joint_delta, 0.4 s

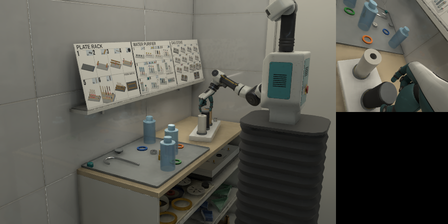R joints 40 34 71 61 -94 -57, 545 -405 169, 0 -1 -100, 61 80 0, 36, tips 15 11 124, 15 82 126, 6 44 65, -10 41 58, -22 40 52. Torso joints 425. Base. Camera -301 1485 654, 50 -83 -24, -86 -51 0

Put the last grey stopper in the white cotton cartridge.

R499503528499496521501t500500500i500501500m500500509r500499506l501500506 B500500500
